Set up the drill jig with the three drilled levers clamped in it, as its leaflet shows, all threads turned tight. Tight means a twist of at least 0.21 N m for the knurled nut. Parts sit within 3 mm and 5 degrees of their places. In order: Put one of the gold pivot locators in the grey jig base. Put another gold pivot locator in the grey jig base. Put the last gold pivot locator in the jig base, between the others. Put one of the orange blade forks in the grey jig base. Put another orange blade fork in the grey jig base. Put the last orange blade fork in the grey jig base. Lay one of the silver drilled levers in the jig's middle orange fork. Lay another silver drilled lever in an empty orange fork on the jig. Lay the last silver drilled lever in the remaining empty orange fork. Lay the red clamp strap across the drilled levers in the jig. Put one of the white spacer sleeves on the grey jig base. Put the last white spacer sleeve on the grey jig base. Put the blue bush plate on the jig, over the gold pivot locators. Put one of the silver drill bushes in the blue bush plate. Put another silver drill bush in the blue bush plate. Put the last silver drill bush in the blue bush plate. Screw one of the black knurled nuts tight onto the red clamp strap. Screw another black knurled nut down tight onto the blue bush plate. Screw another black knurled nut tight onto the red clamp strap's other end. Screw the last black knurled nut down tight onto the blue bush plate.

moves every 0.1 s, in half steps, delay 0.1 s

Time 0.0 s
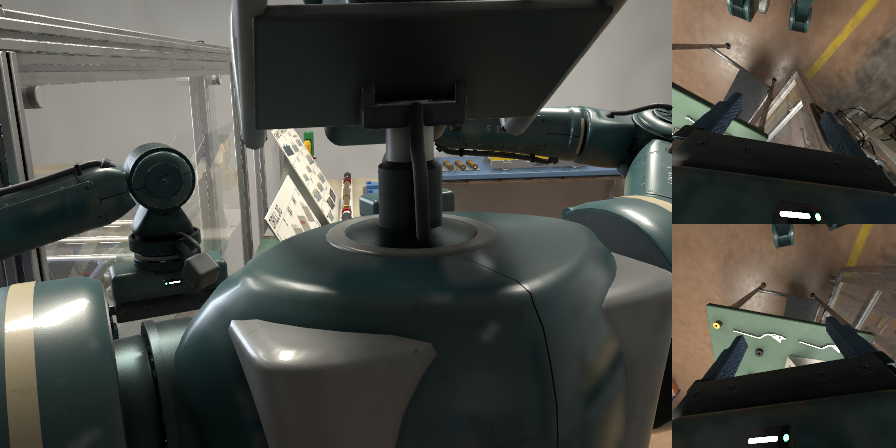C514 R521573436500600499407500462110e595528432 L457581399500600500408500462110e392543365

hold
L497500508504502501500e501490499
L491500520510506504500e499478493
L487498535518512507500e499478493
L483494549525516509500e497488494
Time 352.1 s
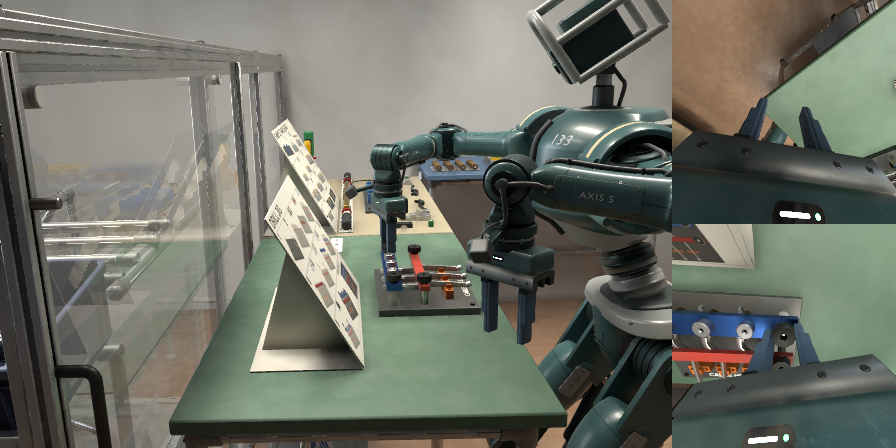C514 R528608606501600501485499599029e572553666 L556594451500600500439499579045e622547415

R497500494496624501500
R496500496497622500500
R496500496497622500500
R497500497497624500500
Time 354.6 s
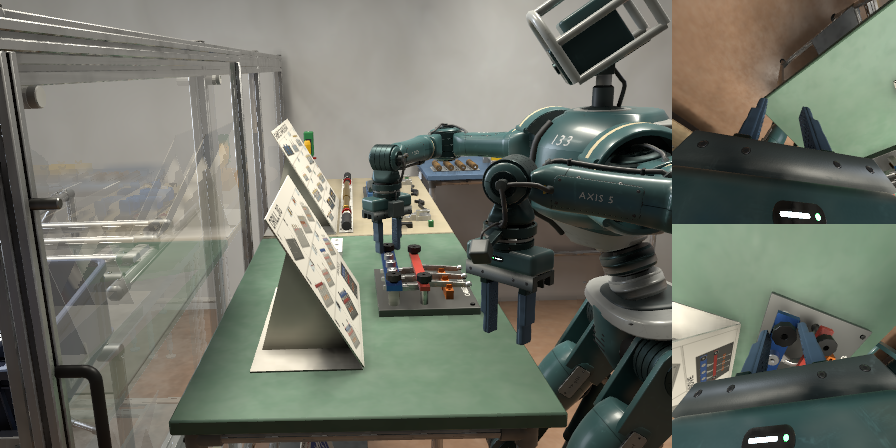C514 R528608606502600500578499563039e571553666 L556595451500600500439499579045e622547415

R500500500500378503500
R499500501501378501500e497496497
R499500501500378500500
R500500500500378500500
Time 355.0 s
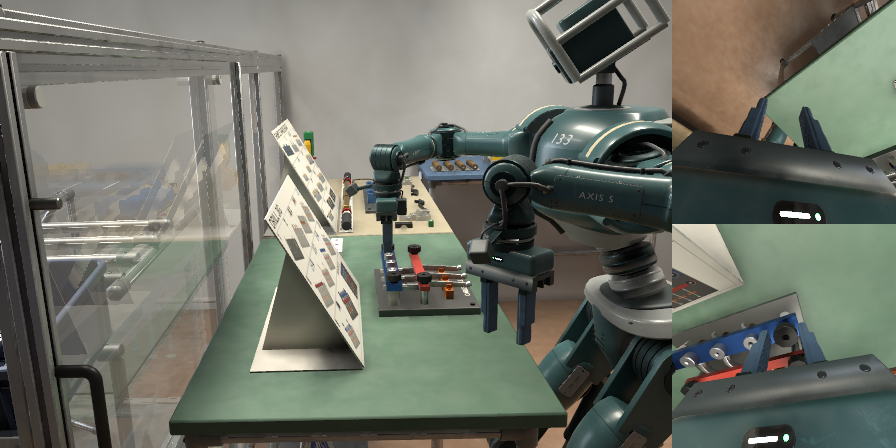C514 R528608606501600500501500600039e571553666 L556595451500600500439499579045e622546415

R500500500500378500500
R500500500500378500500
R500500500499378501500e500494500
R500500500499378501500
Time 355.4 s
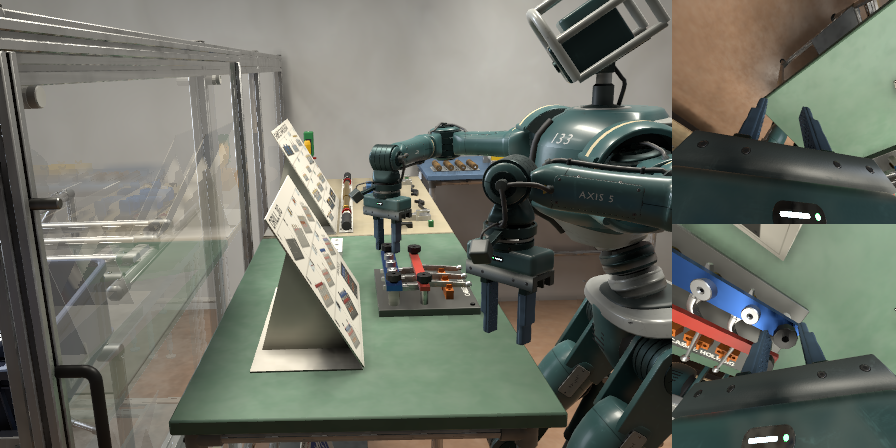C514 R528608606501600500424501564039e571553666 L556595451500600500439499579045e622546415

R500500500500378503500
R500500500501378501500
R500500500500378500500
R500500500500378500500e499494499
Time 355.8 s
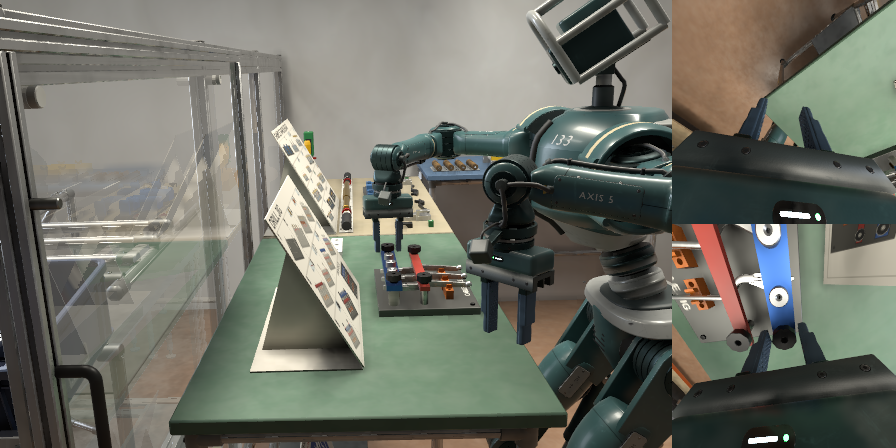C514 R528608606500600500402500482039e572552666 L556595451500600500439499579045e622547415

R500500500500378500500
R500500500500378500500
R500500500500378500500
R500500500500378500500
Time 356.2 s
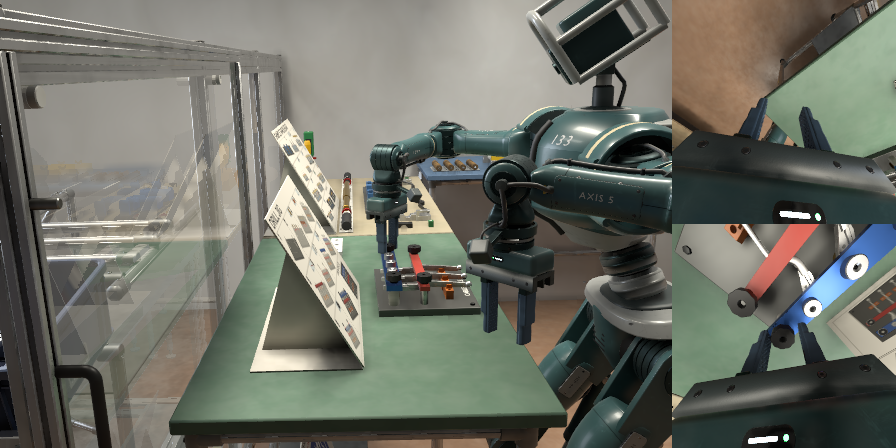C514 R528608606500600500451500413039e572552666 L556595451500600500439499579045e622547415

R500500500500378503500
R500500500500380503500e501494501
R500500500500396500500
R500500500500420500500
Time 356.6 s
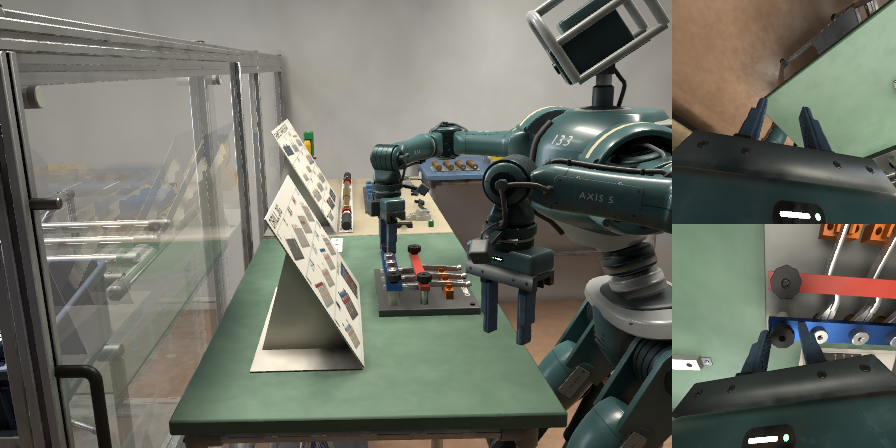C514 R528608606500600499536499407039e572552667 L556595451500600500439499579045e622547415

R500500500500452500500
R500500500500480500500
hold
hold
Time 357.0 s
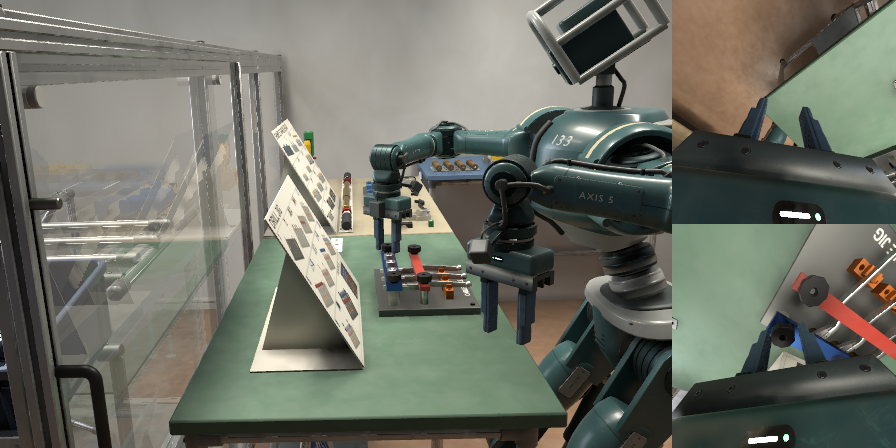C514 R528608606500600499569499428039e572551667 L556595451500600500439499579045e622547415

R500500500500502500461
hold
R500500500500500500500
hold
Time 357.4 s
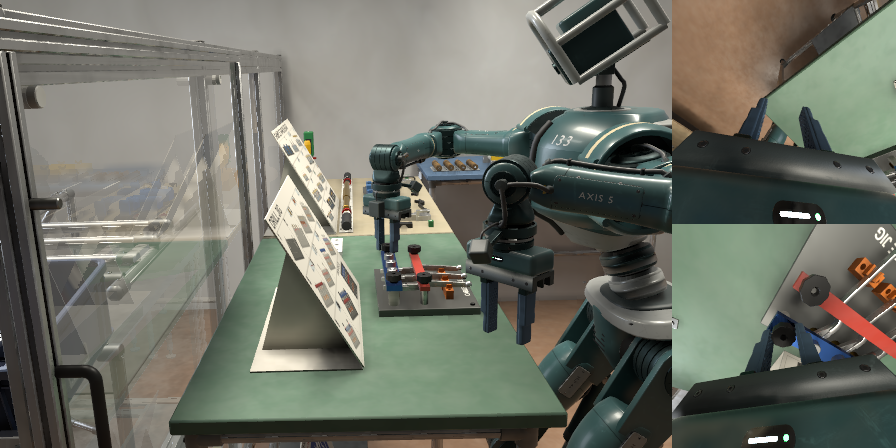C514 R527608606500600499569499428031e572551667 L556595451500600500439499579045e622547415

R503500497500502500500
R503500497500524500500
R503500497500554500500
R503500497500586497500
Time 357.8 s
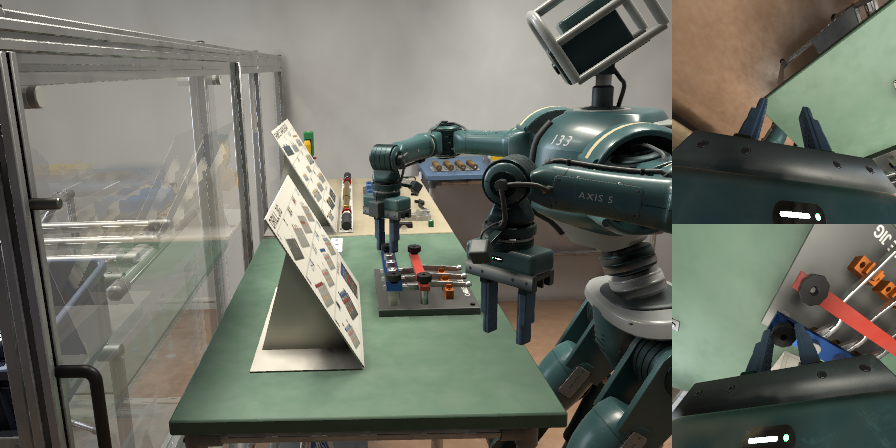C514 R527608606500600499565499424031e572552667 L556595451500600500439499579045e622547415

R503500497500610497500
R503500497500620497500e497498497
R504500496499622499500
R503500494497624497500
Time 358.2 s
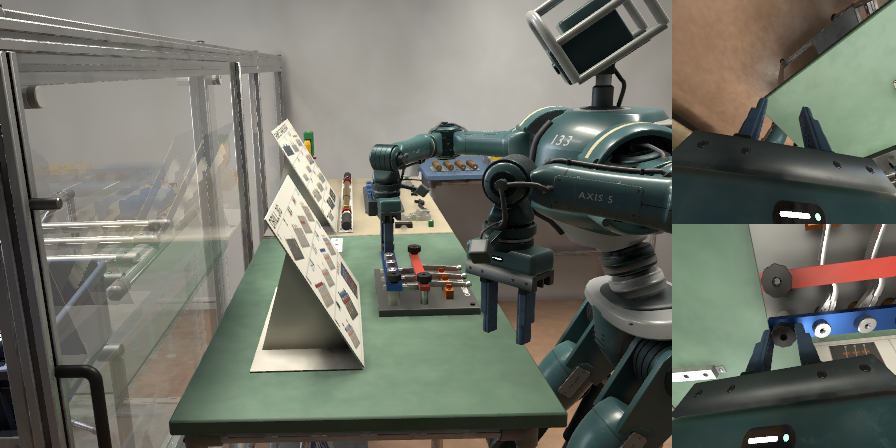C514 R527608606500600500498500400031e572552666 L556595451500600500439499579045e622547415

R503500494497624497500e497500497
R503500494497622497500
R502500493497622497500
R502500493497624497500
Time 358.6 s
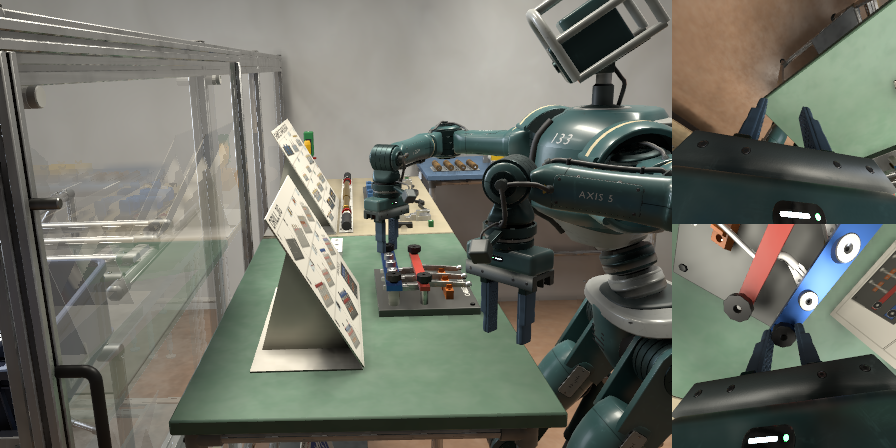C514 R527608607500600500422500438031e572552667 L556595451500600500439499579045e622546415

R502500493497624497500e499500499
R500500492497622497500
R500500492496622499500
R500500492496624499500e497500497
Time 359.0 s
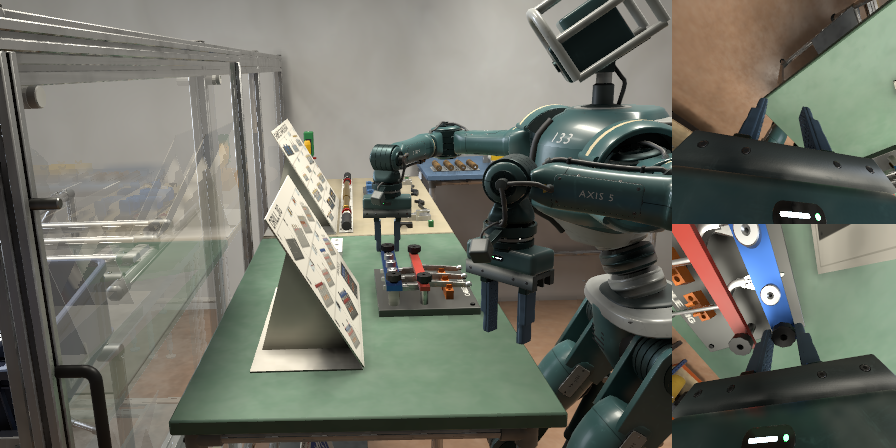C514 R528608607500600500402500521031e572552667 L556594451500600500439499579045e622546415

R499500493496624499500
R497500491496624499500
R497500491496624499500
R496500493496622499500e497500497
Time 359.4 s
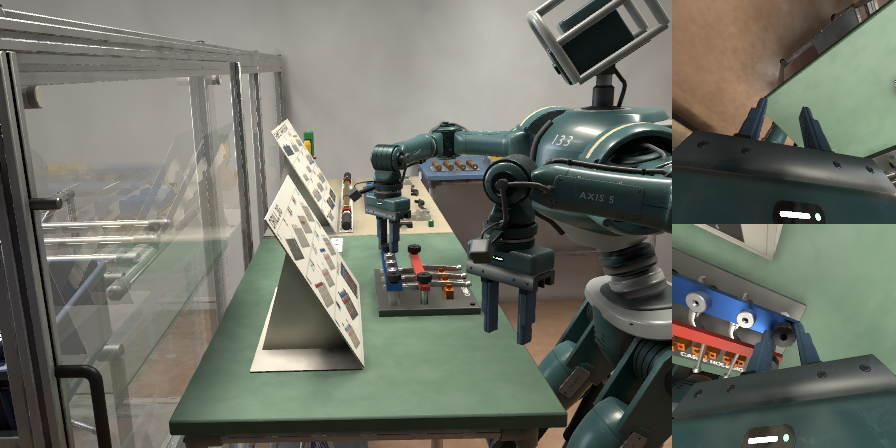C514 R528608606500600500454500589031e572552667 L556595451500600500439499579045e622547415

R497500494496622499500e500496500
R497500494496624499500
R496500496496624499500
R496500496496624499500
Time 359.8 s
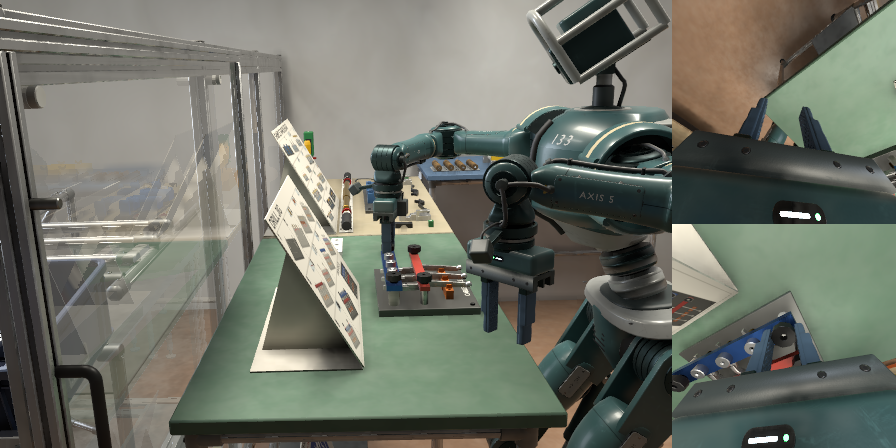C514 R528608606500600500539500592031e572552666 L556595451500600500439499579045e622547415

R497500497497624500500
R497500497497624500500e501498501
R497500497497622500500
R499500499497604500500
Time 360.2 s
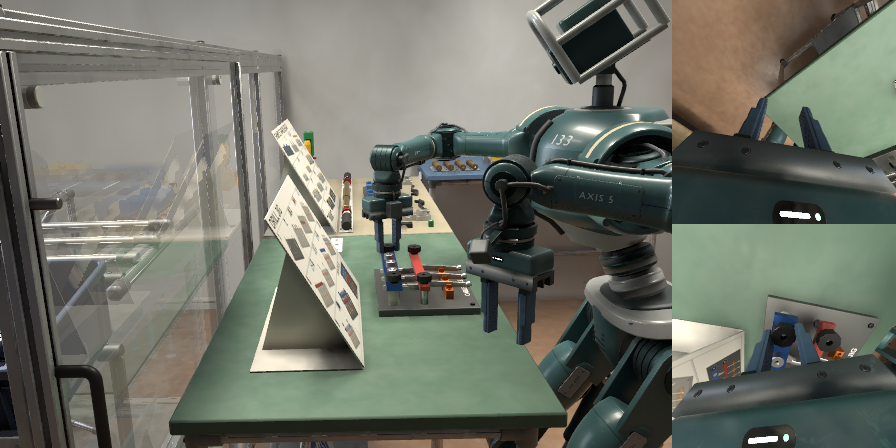C514 R528608606501600500596500528031e572553666 L556595451500600500439499579045e622547415

R499500499499580499500
R499500499500548500500
R500500497500520500500
hold
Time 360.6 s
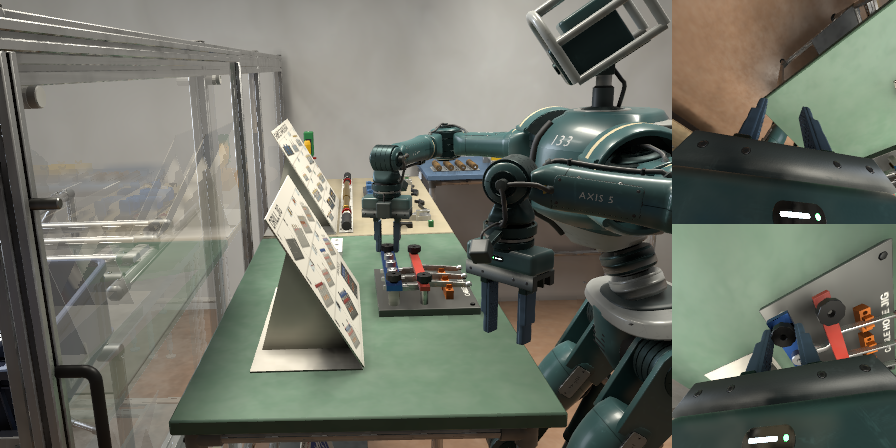C514 R527608606500600499595500469031e572553666 L556595451500600500439499579045e622547415

R501500499
R501500499500500500510
R501500499500500500509
hold
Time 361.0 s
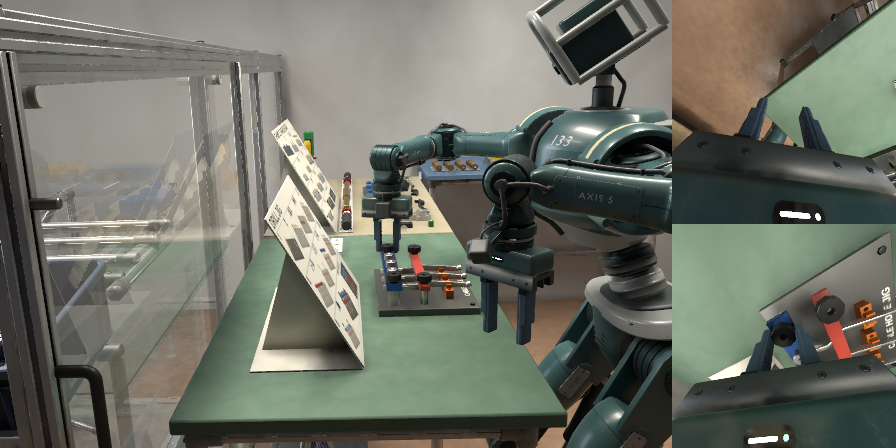C514 R527608606500600499594500467032e572553666 L556595451500600500439499579045e622547415

hold
R500500500500496500500
R500500500500474500500
R500500500500446500500
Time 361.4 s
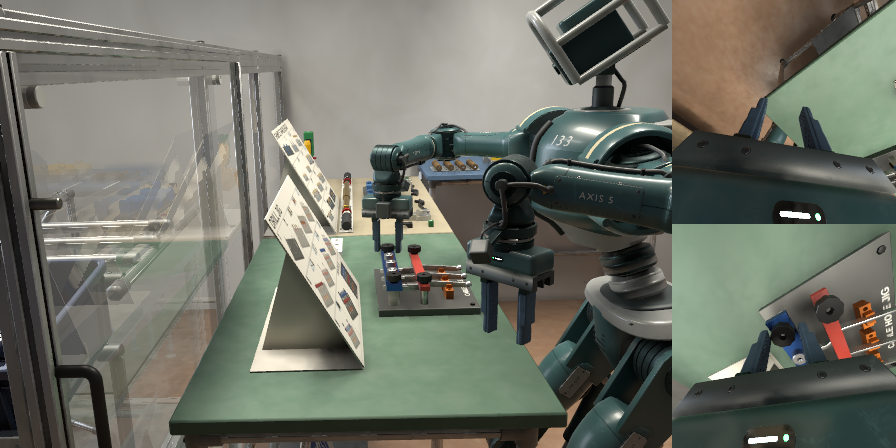C514 R528608606500600499595500468040e572553666 L556595451500600500439499579045e622547415

R500500500500416500500
R500500500500396500500e499496499
R500500500500386500500
R499500501500382503500
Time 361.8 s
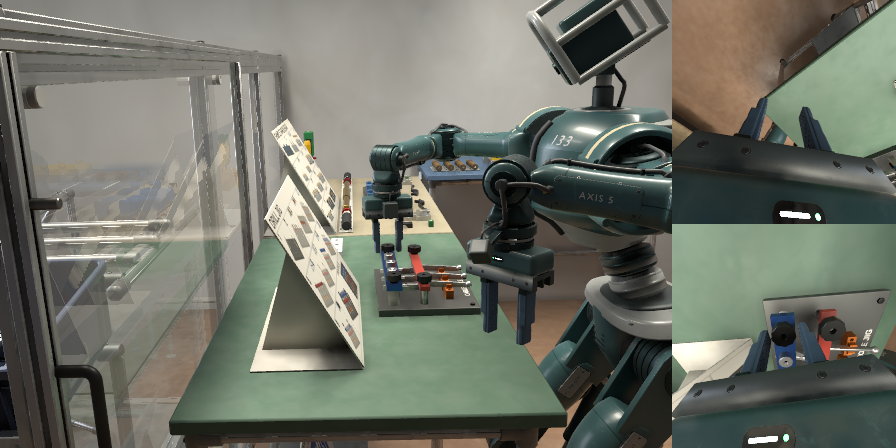C514 R528608606501600499598499522040e572553666 L556595451500600500439499579045e622547415

R500500500500382503500
R500500500500382500500e499496499
R500500500500382500500 Le500504500
R500500500501382501500e499496499
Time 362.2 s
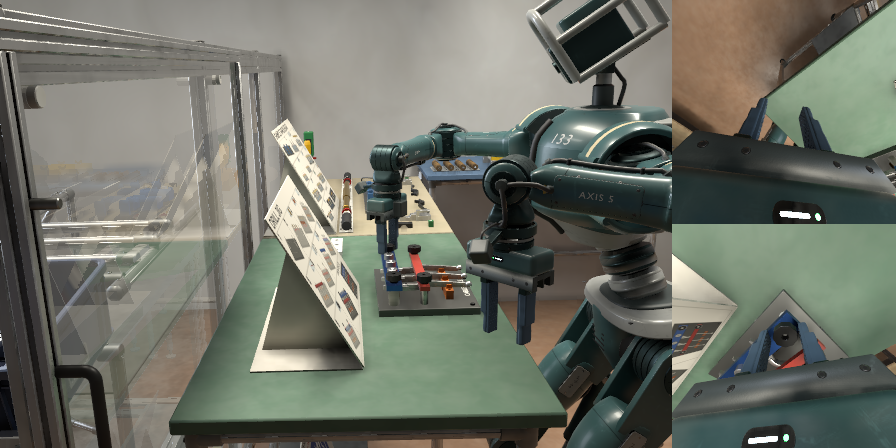C514 R528608606501600499548500588040e572553666 L556595451500600500439499579045e622546415

R500500500500382503500 Le500504500
R500498500499382501500e499492499
R500502500500382500500
R499498501501382501500
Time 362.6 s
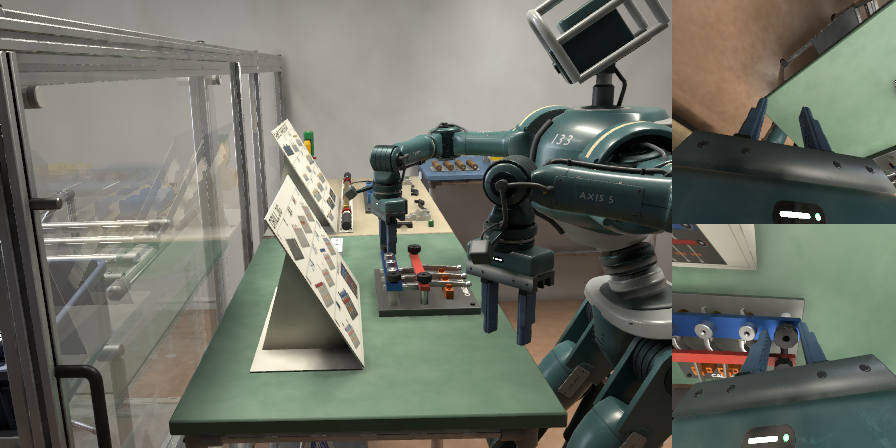C514 R528609606501600500465501594040e572552666 L556595451500600500439499579045e622547415

R500500500501380501500
R500500500500382500500
R500502500500382500500
R500500500500382500500e500496500
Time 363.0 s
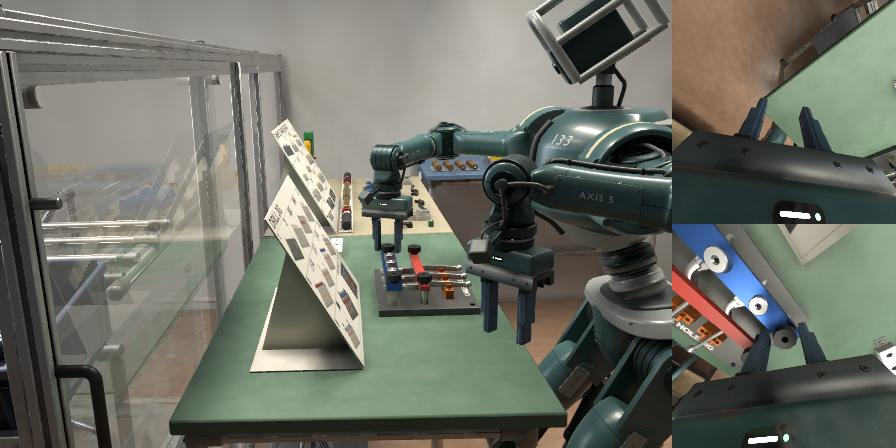C514 R528608606500600500406500535040e571552666 L556595451500600500439499579045e622547415

R500500500500382500500
R500500500500382500500
R500502500499382501500
R500500500500382503500
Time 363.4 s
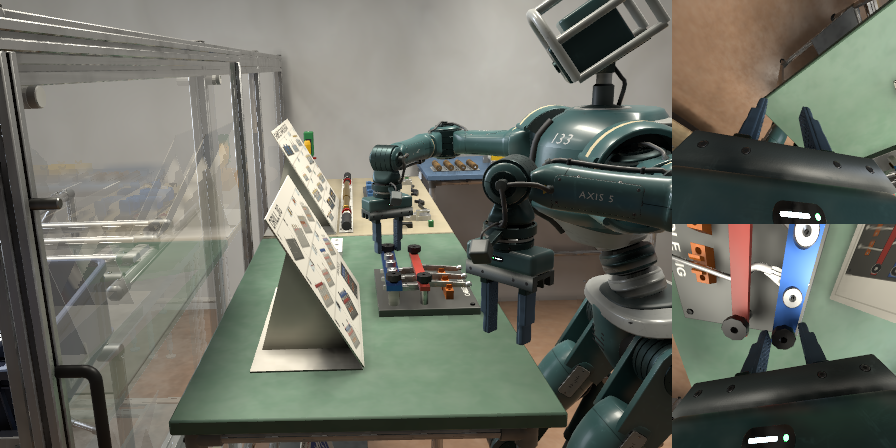C514 R528608606500600500418500443040e572552666 L556595451500600500439499579045e622546415

R500500500501382501500e499496499
R500500500501380501500
R500500500500380500500
R500500500500384500500
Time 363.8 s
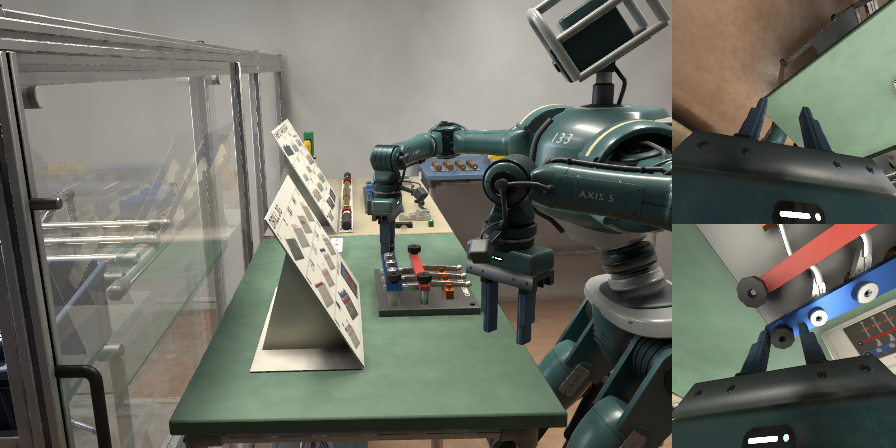C514 R527608606500600500479500402040e572552666 L556595451500600500439499579045e622546415

R500500500500400500500
R500500500501422501500
R500500500501452501500e500492500 Le501500501
hold
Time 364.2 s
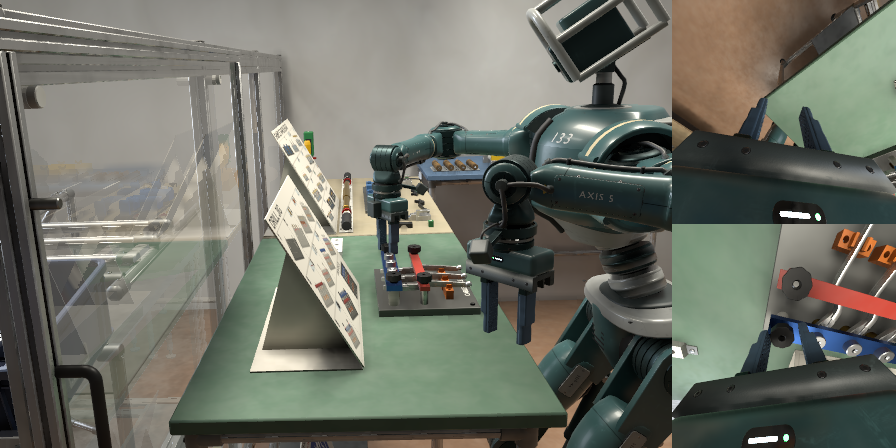C514 R528608606500600499549499413040e572552666 L556595451500600500439499579045e622546415

hold
hold
R500500500500500500461
hold
hold
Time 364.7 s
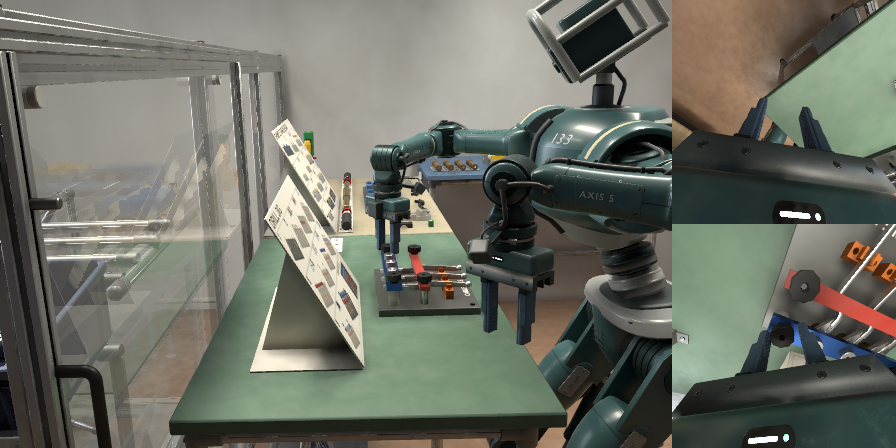C514 R527608606500600500556500417039e572551666 L556595451500600500439499579045e623546415

R503500497499500499500
hold
hold
R503500497499510499500
